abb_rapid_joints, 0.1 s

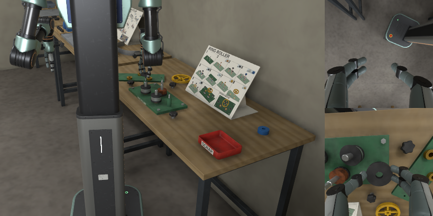R joints -12 3 112 3 -100 -21, 352 -250 967, 0 0 -100, 93 38 0, 51, tips 0 -35 145, 12 33 146, -12 34 146. L joints -23 16 133 15 -109 30, 284 272 1041, 0 0 -100, -95 -33 0, 55, tips 0 37 145, 12 -35 147, -12 -36 147. Torso joints 945. Base. Camera -1534 -87 1687, 89 -13 -45, -13 -99 3
T_ROB_R: MoveAbsJ [-11.6,3.0,112.0,3.1,-100.4,-21.0], vmax, fine, tool0;
T_ROB_R: g_MoveTo 50.6;
T_ROB_R: Set_thumb [0.0,-34.5,144.9];
T_ROB_R: Set_index [11.5,32.7,146.3];
T_ROB_R: Set_middle [-11.5,33.7,146.2];
T_ROB_L: MoveAbsJ [-22.5,15.7,133.4,15.4,-109.2,30.5], vmax, fine, tool0;
T_ROB_L: g_MoveTo 55.4;
T_ROB_L: Set_thumb [0.0,36.7,145.3];
T_ROB_L: Set_index [11.5,-35.5,146.7];
T_ROB_L: Set_middle [-11.5,-36.0,146.6];
Set_torso [945.0];
Set_base [0.0,0.0,0.0];

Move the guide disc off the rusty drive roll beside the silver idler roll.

T_ROB_R: MoveAbsJ [-11.8,2.8,111.3,2.9,-99.5,-20.8], vmax, fine, tool0;
T_ROB_R: g_MoveTo 36.1;
T_ROB_R: Set_thumb [0.0,-9.5,137.5];
T_ROB_R: Set_index [11.5,12.9,141.3];
T_ROB_R: Set_middle [-11.5,12.8,141.2];
T_ROB_L: g_MoveTo 56.3;
T_ROB_L: Set_thumb [0.0,37.6,145.3];
T_ROB_L: Set_index [11.5,-36.4,146.7];
T_ROB_L: Set_middle [-11.5,-36.3,146.6];
